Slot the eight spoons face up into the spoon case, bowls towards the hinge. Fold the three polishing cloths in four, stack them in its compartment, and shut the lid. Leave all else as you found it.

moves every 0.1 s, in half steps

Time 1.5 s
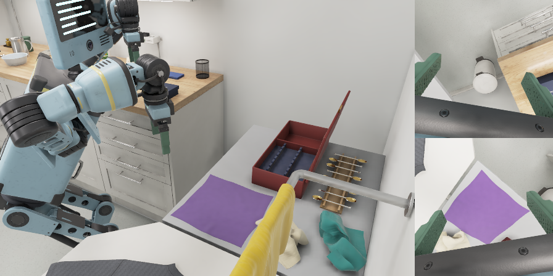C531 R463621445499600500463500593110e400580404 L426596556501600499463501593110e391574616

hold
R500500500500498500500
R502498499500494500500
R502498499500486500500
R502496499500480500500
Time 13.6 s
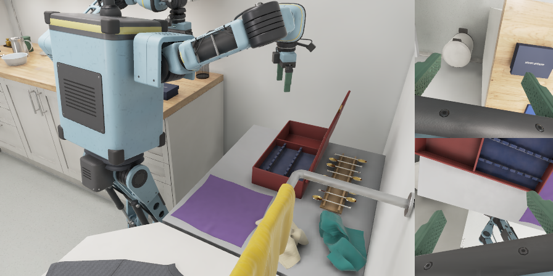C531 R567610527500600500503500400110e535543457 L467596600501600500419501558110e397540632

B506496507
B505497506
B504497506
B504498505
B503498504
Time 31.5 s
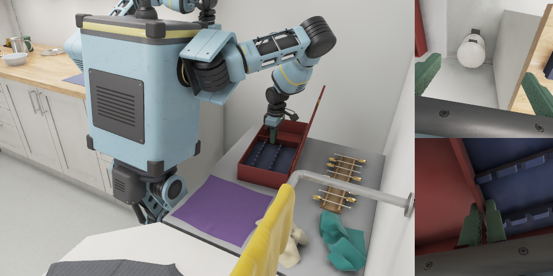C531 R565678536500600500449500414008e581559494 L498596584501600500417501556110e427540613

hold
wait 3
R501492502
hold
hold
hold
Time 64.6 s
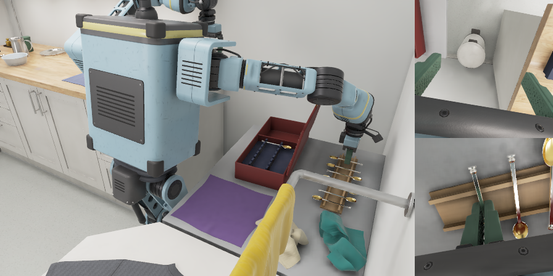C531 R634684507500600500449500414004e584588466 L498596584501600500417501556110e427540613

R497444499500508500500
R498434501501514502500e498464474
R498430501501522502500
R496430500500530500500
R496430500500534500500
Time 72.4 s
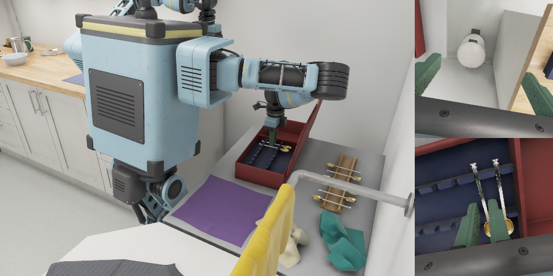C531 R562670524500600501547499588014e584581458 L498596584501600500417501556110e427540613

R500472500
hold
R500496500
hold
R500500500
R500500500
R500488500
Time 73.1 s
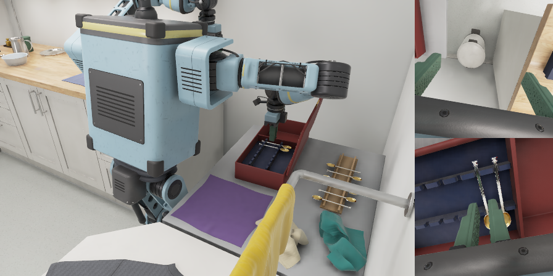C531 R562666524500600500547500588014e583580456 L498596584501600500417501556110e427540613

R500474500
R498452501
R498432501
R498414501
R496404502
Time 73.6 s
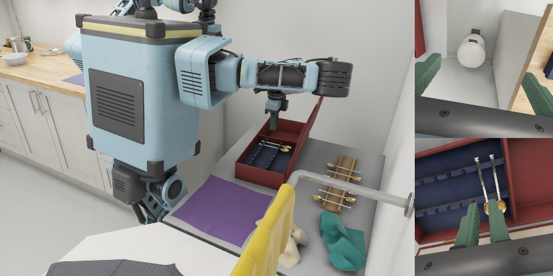C531 R561651524500600501547499588014e582577452 L498596584501600500417501556110e427540613

R500400500498502501500e496472488
R506402499498500501503
R517408494
R534414488500500500503
R552430479
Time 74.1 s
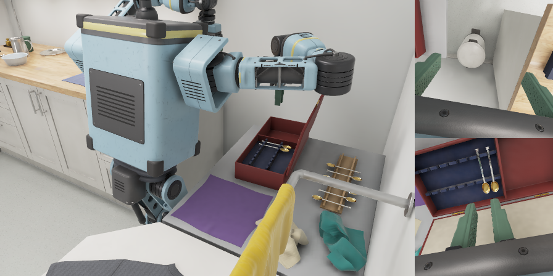C531 R565625523500600500547500588020e581572447 L498596584501600500417501556110e427540613

R567442473
R579456470498502501500
R586468466
R590482462500502500500
R591492459499504498503
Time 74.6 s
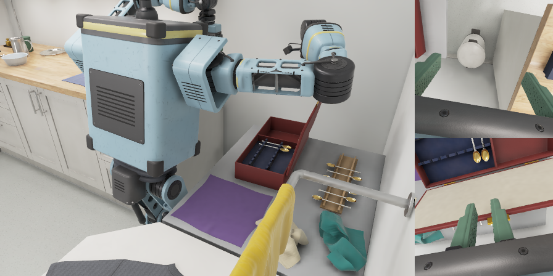C531 R584614515499600500548500588020e577574439 L498596584501600500417501556110e427540613

R593498458499504498500
R594502460
R592506461499502498500
R589514463499504498500
R581528466
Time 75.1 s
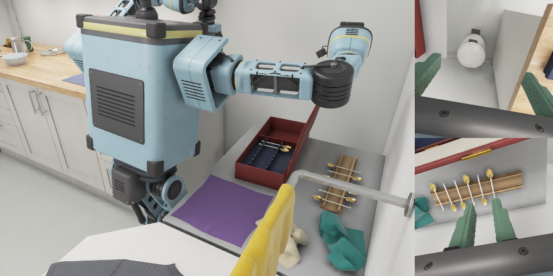C531 R612615503499600500551500586023e576575436 L498596584501600500417501556110e427540613

R575544471
R563564478
R551578481
R538590486
R523594493e508502512
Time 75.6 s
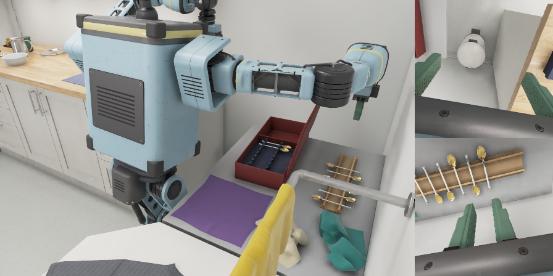C531 R628630497499600500551500586023e578577439 L498596584501600500417501556110e427540613

R513600498
R506598504
R501604502
R500598504
R496592504
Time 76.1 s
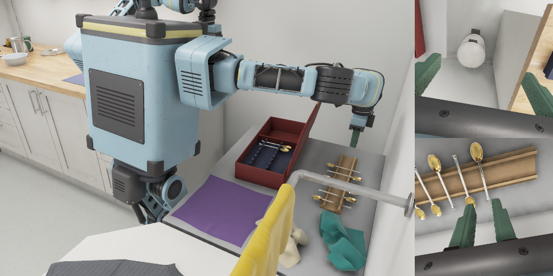C531 R630661497500600500551500586023e580579445 L498596584501600500417501556110e427540613

R494586505
R494576505
R496566504e509512531
R496554502
R499544503
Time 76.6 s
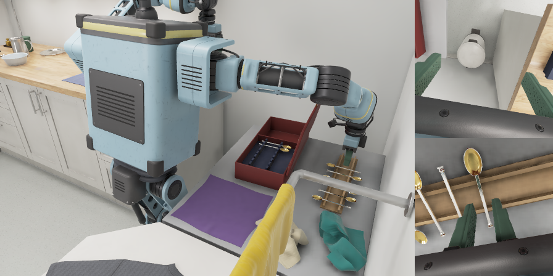C531 R629681498500600500551500586023e583583453 L498596584501600500417501556110e427540613

R498538501
R500530500
R500520500
R500512500
R500506500
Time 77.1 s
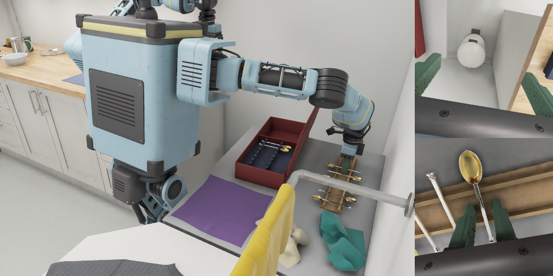C531 R629688498500600500551500586023e583586457 L498596584501600500417501556110e427540613

R500502500
hold
R500500500500500500494
hold
R500500500500500500494
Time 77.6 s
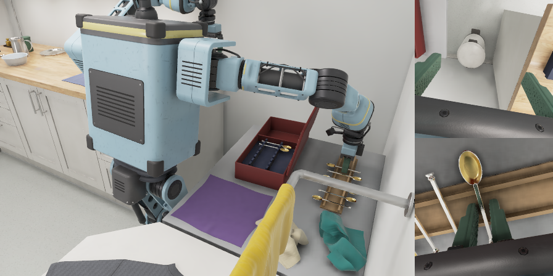C531 R629688498500600500551500586017e583587457 L498596584501600500417501556110e427540613

hold
R500500500500500500496
hold
R500500500500500500497
hold
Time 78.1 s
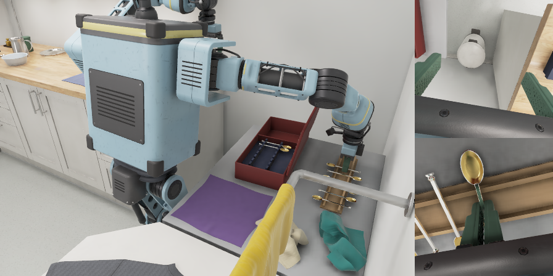C531 R629688498500600500551500586004e583587457 L498596584501600500417501556110e427540613

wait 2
R502492499
R504482498500500500504
R503468496
R504456496500498500500
R504442496500492500500
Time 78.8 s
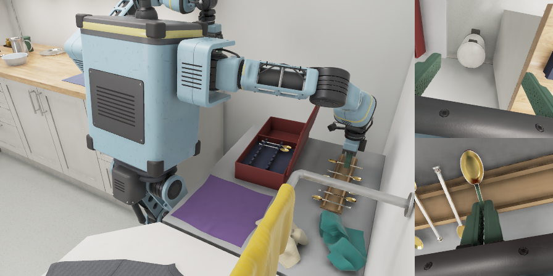C531 R629683497500600500551500586004e582584453 L498596584501600500417501556110e427540613

R504434496498484501500
R503430496498476501500
R502430499500470500500
R499430498500466500500
R499428498500464500500
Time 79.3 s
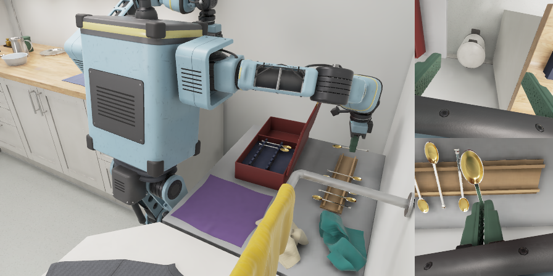C531 R630662497500600500528500596004e580580445 L498596584501600500417501556110e427540613

R497428499498464501500
R499428498498462501500
R499428498500462500500
R497430499500464500500
R494430501498464501500
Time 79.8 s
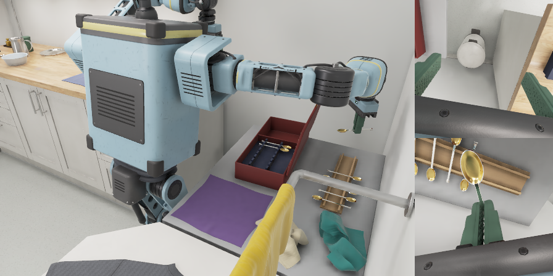C531 R630644496501600500496500600004e578577440 L498596584501600500417501556110e427540613

R492432502498464501500
R483438506501464502500
R476442510501464502500
R466444512500464500500
R461448515500464500500
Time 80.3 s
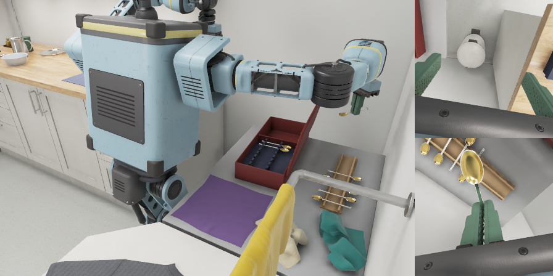C531 R624625498500600500459500591004e577576437 L498596584501600500417501556110e427540613

R460452518500464500500
R455456518498462501500
R449464519498462501500
R443472520500464500500
R436484521501464502500
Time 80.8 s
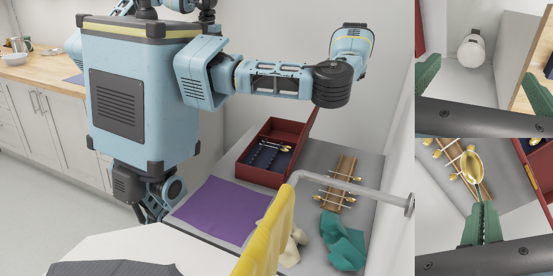C531 R611614503501600500429501571004e576575436 L498596584501600500417501556110e427540613

R430492521501464502500
R428498521500464500500
R425500520500464500500
R426500521499464503500
R426500521499462503500
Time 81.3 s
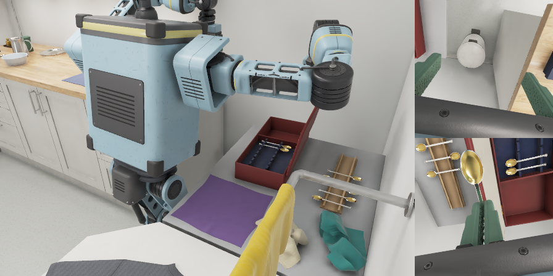C531 R593613508501600500411501545004e575575435 L498596584501600500417501556110e427540613

R426502521500462500500
R428506521500464500500
R432512521501464502500
R438520520501464502500e510490515
R444530517500464500500e507490514
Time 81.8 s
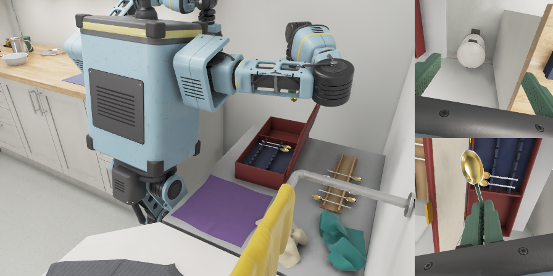C531 R573615513500600500401500511004e577574438 L498596584501600500417501556110e427540613

R448536517500462500500
R454544516500462500500
R458546514501464502500
R467550510501464502500
R479552506500464500500
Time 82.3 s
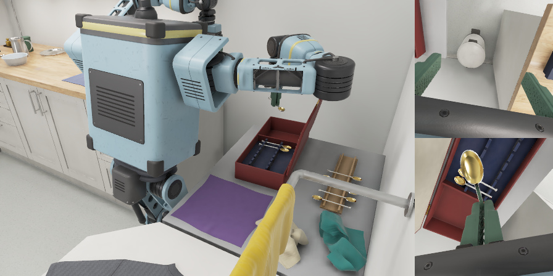C531 R559628518500600500404500472004e579574443 L498596584501600500417501556110e427540613

R490556503500464500500
R498562501500462500500
R502564499500464500500
R502564499500464500500
R502564499502462499500e503506510
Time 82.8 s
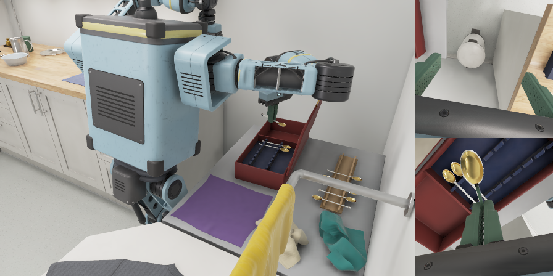C531 R558645518499600500420499440004e580577445 L498596584501600500417501556110e427540613

R502564499502462499500
R502562499499464498500
R502562499499466498500
R502560499500470500500
R502558499500474500500
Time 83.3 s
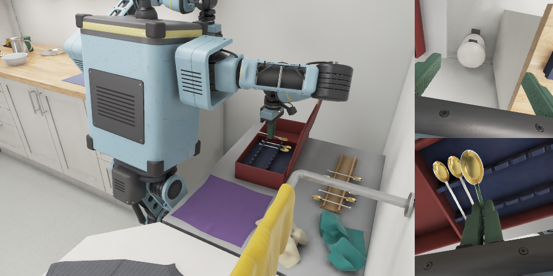C531 R558662518500600500444500417004e582580450 L498596584501600500417501556110e427540613

R501548497500482500500
R502538499500488500500
R500526500
R500516500
hold
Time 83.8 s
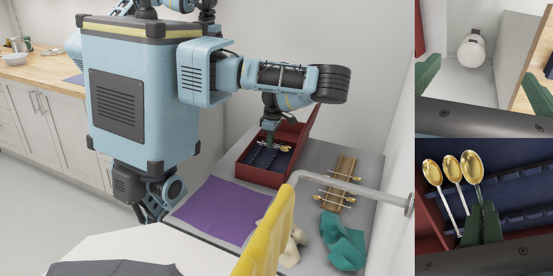C531 R558672518500600500453500412004e583582453 L498596584501600500417501556110e427540613

hold
hold
hold
R500502500
R500506500
R502510499
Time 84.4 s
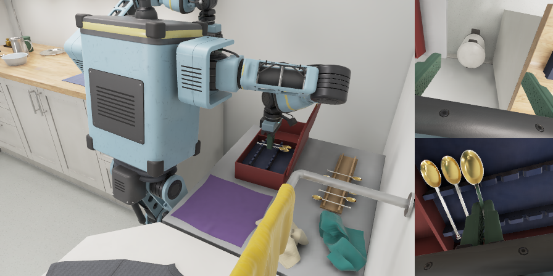C531 R558673517500600500453500412004e583582453 L498596584501600500417501556110e427540613

R504512498
R502514499
R500514500
R500512500e503498510
R500510500
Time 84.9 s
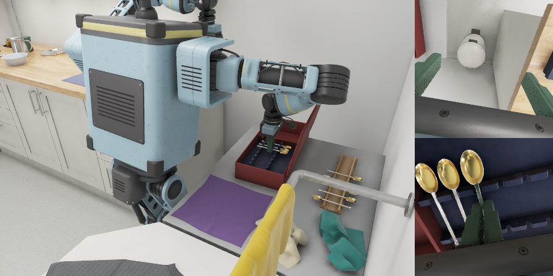C531 R559677517500600500453500412004e583583455 L498596584501600500417501556110e427540613

R500508500
R500506500
hold
hold
hold
R500500500500500500510
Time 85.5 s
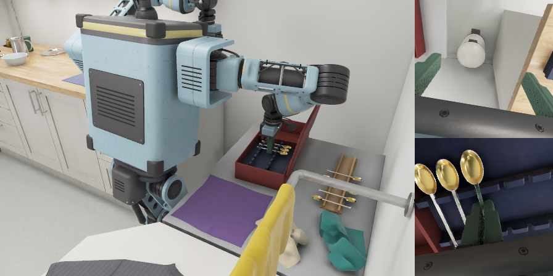C531 R559678517500600500453500412004e583583456 L498596584501600500417501556110e427540613

hold
hold
hold
R500494500
R500484500
R500472500
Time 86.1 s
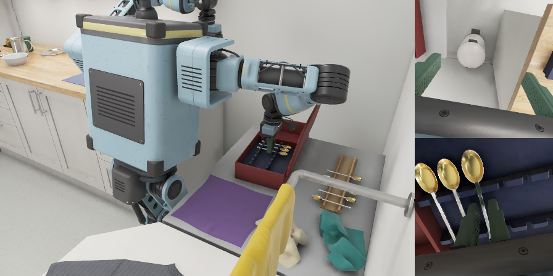C531 R559676517500600500453500412014e583583455 L498596584501600500417501556110e427540613

R499458498
R500458500
R500466500
R500480500
hold
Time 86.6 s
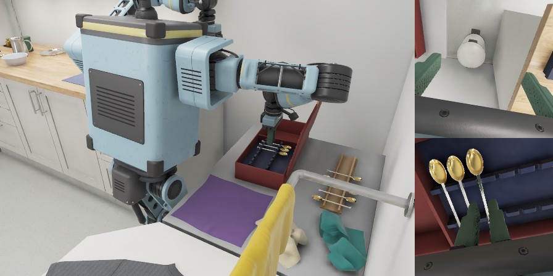C531 R559667517500600500453500412014e582580451 L498596584501600500417501556110e427540613

hold
R500500500
hold
R500494500
R500482500
R499464503
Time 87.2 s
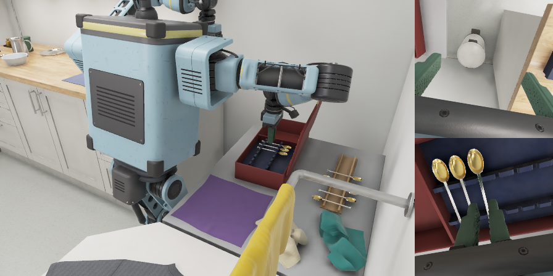C531 R559664517500600500453500412014e582580450 L498596584501600500417501556110e427540613

R500446504
R501428506
R501412506
R501406506
R503402505
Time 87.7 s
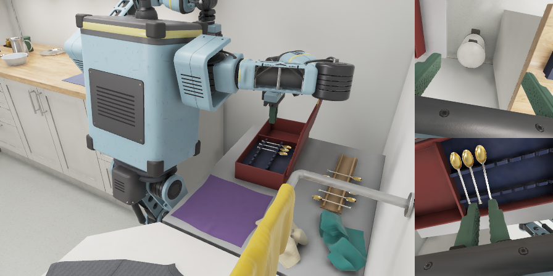C531 R559641519500600500453500412014e580576446 L498596584501600500417501556110e427540613

R510406502
R522412496
R538422486501502502506
R551432477
R563444469500500500505
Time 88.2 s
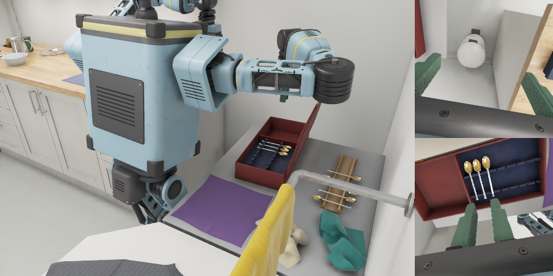C531 R569619515500600500453500412023e578574440 L498596584501600500417501556110e427540613

R573456463
R581472460499502498500
R584484458499504498500
R587494454
R587500454498504501500
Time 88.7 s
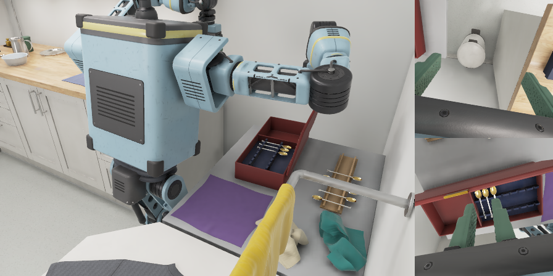C531 R589613505500600500451500413023e574576431 L498596584501600500417501556110e427540613

R586506457
R582516459499504498500
R577530462e495510494
R568546466e497514495 Le501504502
R559562471
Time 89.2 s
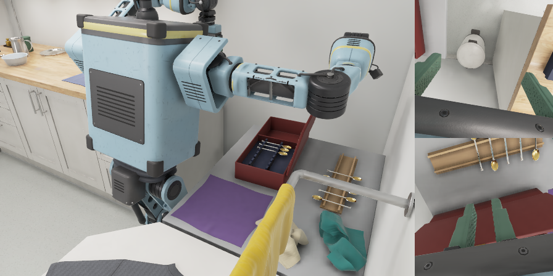C531 R613621494499600500449500414023e572579429 L498596584501600500417501556110e427541614

R549570478
R535590480
R527592487
R519594493
R512598496
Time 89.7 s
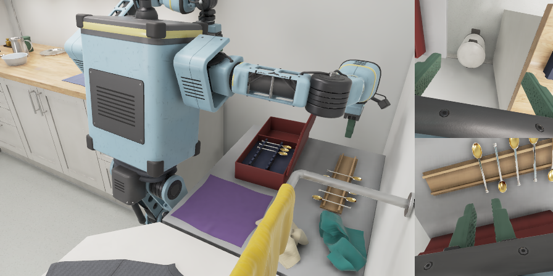C531 R621646490499600500449500414023e573579430 L498596584501600500417501556110e427540613

R505598497
R505594497
R505590497
R504584498
R501576502
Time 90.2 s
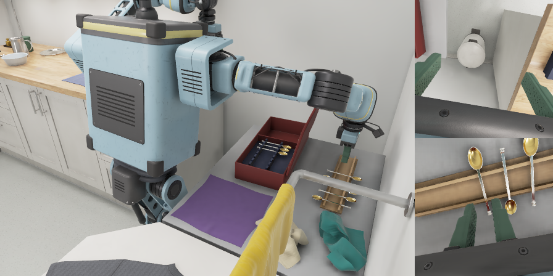C531 R622671489499600500449500414023e576580437 L498596584501600500417501556110e427540613

R501566502
R500556500
R500546500
R500538500
R500532500
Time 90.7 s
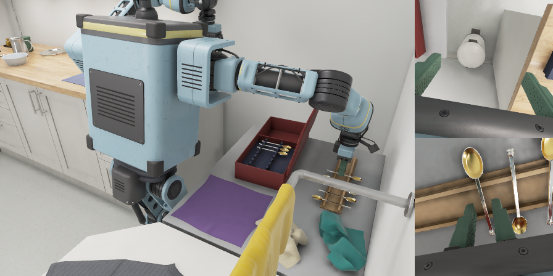C531 R622685489499600500449500414023e580583444 L498596584501600500417501556110e427540613

R500524500
R500516500
R500508500
hold
R500500500
R500500500500500500494
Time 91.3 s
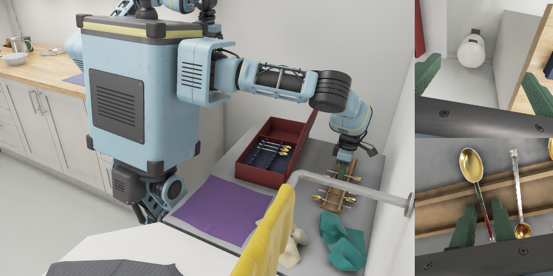C531 R622688489500600500449500414023e580584446 L498596584501600500417501556110e427540613

hold
R500500500500500500494
R500500500500500500494
R500500500500500500496
R500500500500500500497
